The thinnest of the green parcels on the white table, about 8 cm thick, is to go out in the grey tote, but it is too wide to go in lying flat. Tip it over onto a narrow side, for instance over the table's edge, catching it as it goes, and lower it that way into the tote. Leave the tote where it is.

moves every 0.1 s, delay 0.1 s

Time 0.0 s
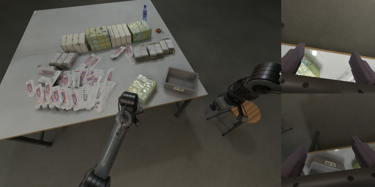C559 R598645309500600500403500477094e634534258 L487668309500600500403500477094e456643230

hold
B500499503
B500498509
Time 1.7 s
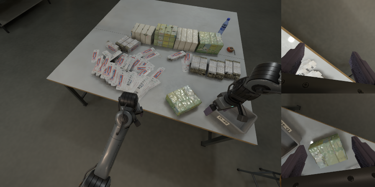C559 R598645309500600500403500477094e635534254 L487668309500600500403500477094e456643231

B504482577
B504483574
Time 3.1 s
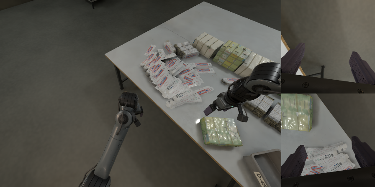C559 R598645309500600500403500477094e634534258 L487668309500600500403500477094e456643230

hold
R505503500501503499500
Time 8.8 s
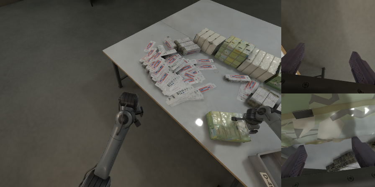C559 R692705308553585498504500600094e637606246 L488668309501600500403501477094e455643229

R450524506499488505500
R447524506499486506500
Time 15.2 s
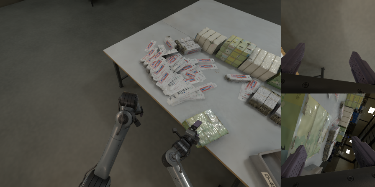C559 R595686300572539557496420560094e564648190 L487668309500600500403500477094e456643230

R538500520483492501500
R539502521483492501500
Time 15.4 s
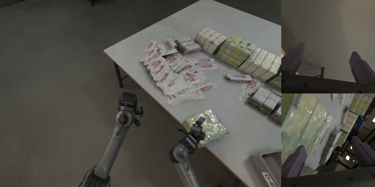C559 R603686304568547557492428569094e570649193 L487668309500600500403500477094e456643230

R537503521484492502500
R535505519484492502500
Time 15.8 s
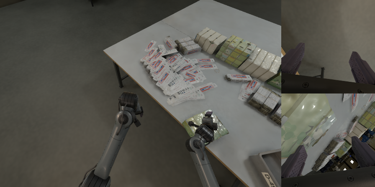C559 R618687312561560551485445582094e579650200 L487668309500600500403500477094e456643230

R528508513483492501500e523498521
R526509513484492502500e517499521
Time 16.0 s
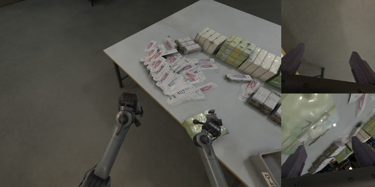C559 R625689315558567547480456588094e586650205 L487668309500600500403500477094e456643230

R526508513484492502500
R526508512484492502500
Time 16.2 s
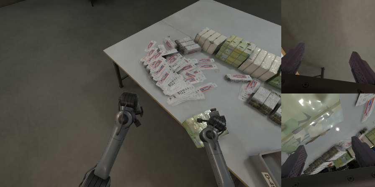C559 R631691318554573541475467591094e590650210 L487668309500600500403500477094e456643230

R526508512484492502500
R525508512484492502500
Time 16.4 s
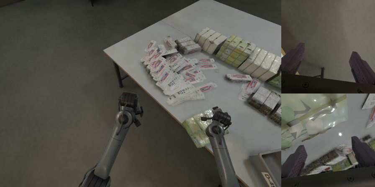C559 R637692321551579535470478593094e592649216 L487668309500600500403500477094e456643230

R524506511486493501500
R518504508490495501500
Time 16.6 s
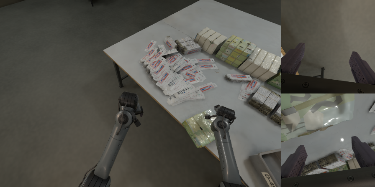C559 R644695324547584526463492592094e595648225 L487668309500600500403500477094e456643230

R511503505493497501500
R505502502496498500500
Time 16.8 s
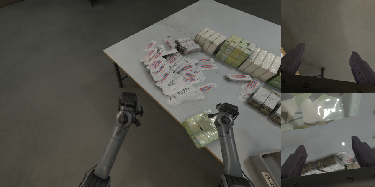C559 R647695326546586522460498592094e596647229 L487668309500600500403500477094e456643230

hold
hold
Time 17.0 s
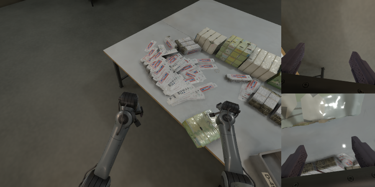C559 R648696326546587520459500591094e597647230 L487668309500600500403500477094e456643230

hold
R501505501
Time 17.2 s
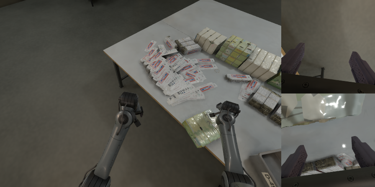C559 R648696326546587520459500591094e597647229 L487668309500600500403500477094e456643230

R503512502
R504521503
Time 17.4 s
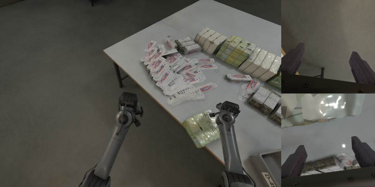C559 R648697327546586521459500591094e596647230 L487668309500600500403500477094e456643230

R504526502
R500526500
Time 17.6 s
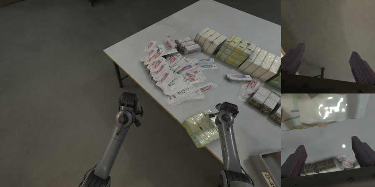C559 R649703327546587520459500591094e594648232 L487668309500600500403500477094e456643230

R494522499501499501500
R487514498501497501500
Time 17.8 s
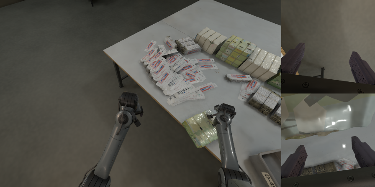C559 R649708327546587521459500591094e593648232 L487668309500600500403500477094e456643230

R482507498500495500500
R479502499500493499500
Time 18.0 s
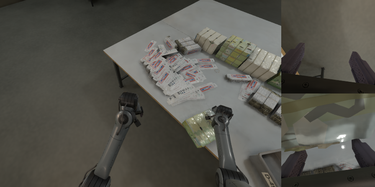C559 R646710327545586523456499590094e591649231 L487668309500600500403500477094e456643230

R472503498499490500500
R472504497499489501500
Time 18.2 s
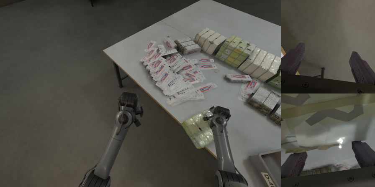C559 R643710327544586525453499588094e591649229 L488668309500600500403500477094e456643230

R476503497499489501500
R481500497499492500500
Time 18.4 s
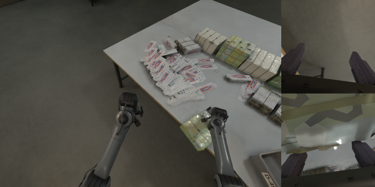C559 R637710327542586528446499584094e589650226 L487668309500600500403500477094e456643230

R486495498499494500500
R492483499
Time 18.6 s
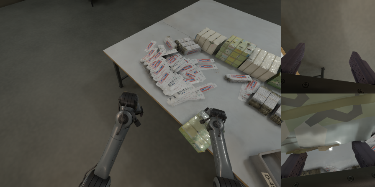C559 R634710327540586531441499581094e588650224 L487668309500600500403500477094e456643230

R497471499
R501463501
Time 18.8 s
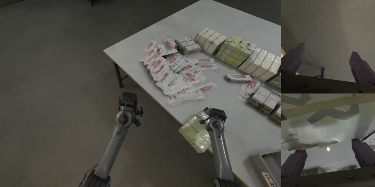C559 R632705327539587531439499579094e589650222 L487668309500600500403500477094e456643230

R503461501
R502469501
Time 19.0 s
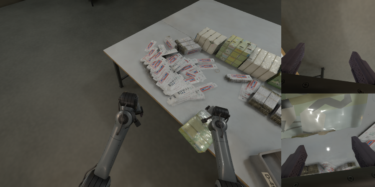C559 R632696327539587531439499579094e591650222 L487668309500600500403500477094e456643230

R501481500
R500491500
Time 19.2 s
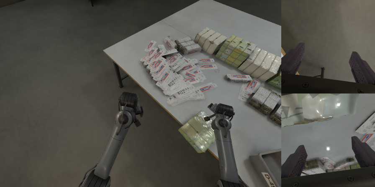C559 R632690327539587531439499579094e592649222 L487668309500600500403500477094e456643230

hold
hold
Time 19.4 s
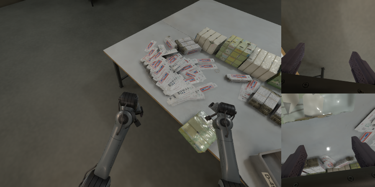C559 R632689327539587531439499579094e592649222 L487668309500600500403500477094e456643230

hold
B500500496
B501501485
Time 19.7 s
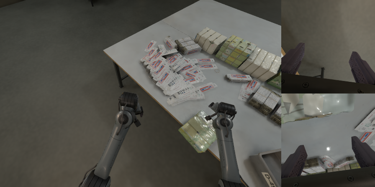C559 R632689327539587531439499579094e592649222 L487668309500600500403500477094e456643230

B503502470
B504503456
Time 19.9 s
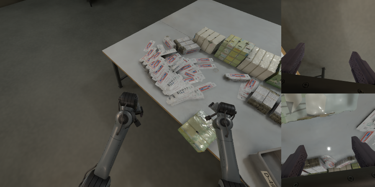C559 R632689327539587531439499579094e592649222 L487668309500600500403500477094e456643230

B505504444
B506505436
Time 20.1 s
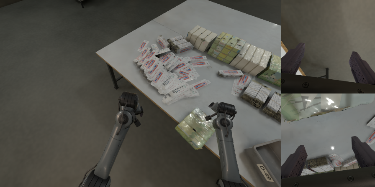C559 R632689327539587531439499579094e592649222 L487668309500600500403500477094e456643230

B507505432
B507505432
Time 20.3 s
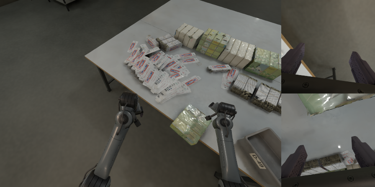C559 R632689327539587531439499579094e592649222 L487668309500600500403500477094e456643230

B506504435
B505504442
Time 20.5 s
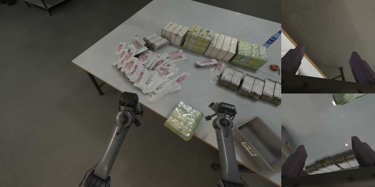C559 R632689327539587531439499579094e592649222 L487668309500600500403500477094e456643230

B504503452
B503503466
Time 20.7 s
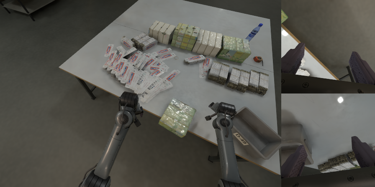C559 R632689327539587531439499579094e592649222 L487668309500600500403500477094e456643230

B502502481
hold
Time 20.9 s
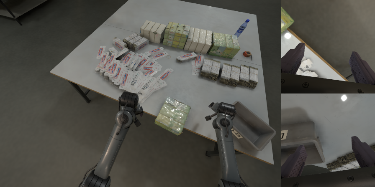C559 R632689327539587531439499579094e592649222 L487668309500600500403500477094e456643230

hold
hold
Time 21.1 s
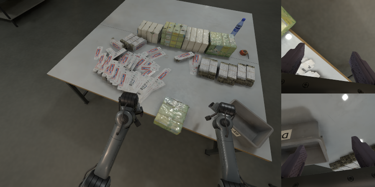C559 R632689327539587531439499579094e592649222 L487668309500600500403500477094e456643230

hold
hold
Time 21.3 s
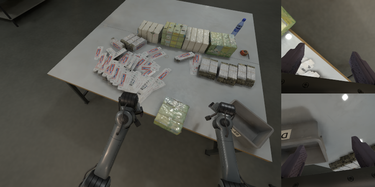C559 R632689327539587531439499579094e592649222 L487668309500600500403500477094e456643230

hold
Re509497496
Re515495494
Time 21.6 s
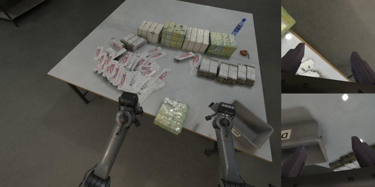C559 R632689327539587531439499579094e594649222 L487668309500600500403500477094e456643230

Re515495495
Re513495497
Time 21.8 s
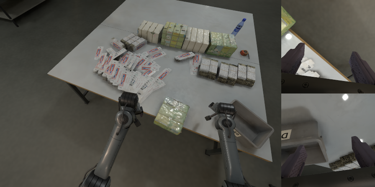C559 R632689327539587531439499579094e596648221 L487668309500600500403500477094e456643230

Re513494499
Re514494500
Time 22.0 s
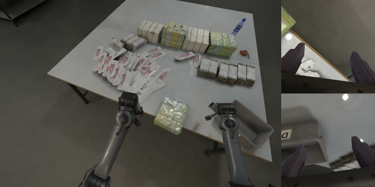C559 R632689327539587531439499579094e599647220 L487668309500600500403500477094e456643230

Re514494501
Re514493503
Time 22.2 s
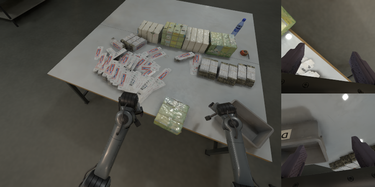C559 R632689327539586531439499579094e604645220 L487668309500600500403500477094e456643230

Re515492504
R494500499502500501500
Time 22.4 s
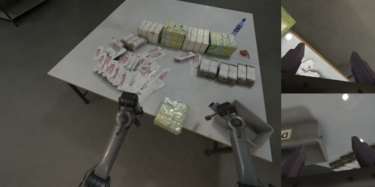C559 R632689327539587531439499579094e606644221 L487668309500600500403500477094e456643230

R486500497504500502500e502499491
R473500494508500504500e500500482
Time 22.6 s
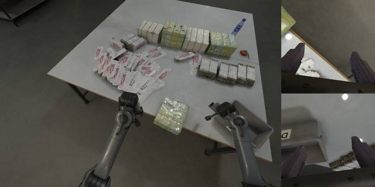C559 R631689327539586532439498579094e608642220 L487668309500600500403500477094e456643230

R462500491511500506500e504496472
R455499490514500507500
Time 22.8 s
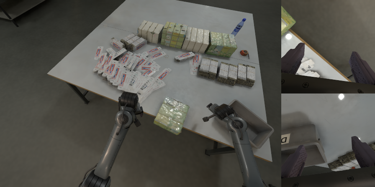C559 R626689326537585537439492579094e609642216 L487668309500600500403500477094e456643230

R452498490515500507500
R450498489515500507500
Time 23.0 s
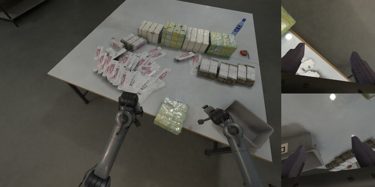C559 R616689323532583546440481578094e611640210 L487668309500600500403500477094e456643230

R449498489516500508500
R449499489516500508500
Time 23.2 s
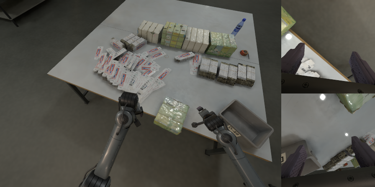C559 R605688321528579555441469575094e616636205 L487668309500600500403500477094e456643230

R450498488516500507500e509494505
R450497488515500507500e493507502
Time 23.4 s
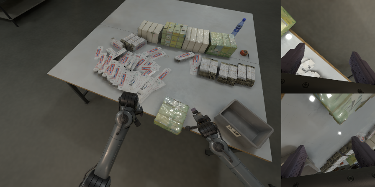C559 R590688318522572566444454569094e621632205 L487668309500600500403500477094e456643230

R451497488515501507500e478517494
R451497488516501507500e468520489
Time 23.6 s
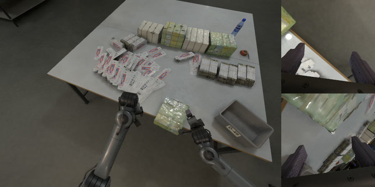C559 R582687316519567572446446564094e620633205 L487668309500600500403500477094e456643230

R450497488516501507500e465519486
R452498487515501508500e465517485
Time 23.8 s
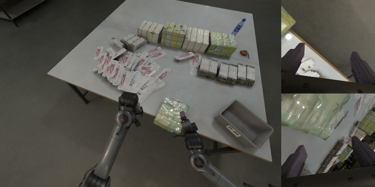C559 R571687313516558579450435558094e613638203 L487668309500600500403500477094e456643230

R454499487515501508500e466515486
R462503487515502508500
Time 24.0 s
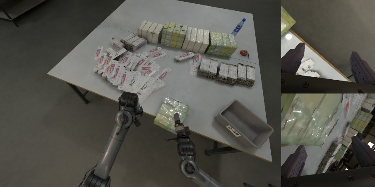C559 R560686310513550586454426550094e605641200 L487668309500600500403500477094e456643230

R471509486515503508500
R482516483514505509500
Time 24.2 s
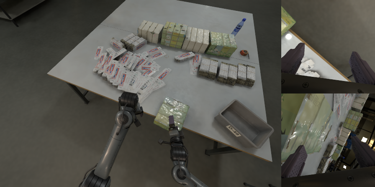C559 R550687306512538592462417540094e595645195 L487668309500600500403500477094e456643230

R489520482513506509500
R493523483512506509500
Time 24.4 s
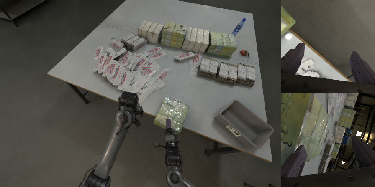C559 R547691302514529595469411532094e590646193 L487668309500600500403500477094e456643230

R494524484512506510500
R497527489513507510500
